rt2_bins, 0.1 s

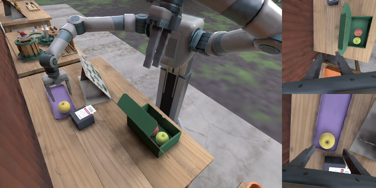R 680 -400 146, -1 1 -100, -98 20 1, 98. L 577 203 588, 35 0 -94, -94 1 -35, 46. Base. Camera 984 467 868, -61 -45 -66, -63 78 5

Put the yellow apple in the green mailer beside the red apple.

0 128 128 128 128 128 128 59 128 128 128 128 128 128 163 128 128 128
